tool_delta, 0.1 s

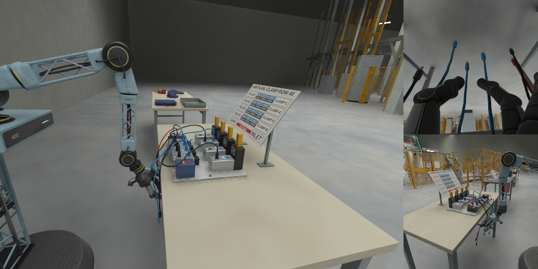R -205 662 883, 52 85 13, -11 -9 99, 26, tips 0 -26 176, 30 125 156, 0 24 178, -30 132 149. Base. Camera 1309, 2 32 95, 100 -5 0

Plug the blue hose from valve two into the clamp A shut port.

R500500500500500500500t500500500i500500500m500501500r500503494 B500500500
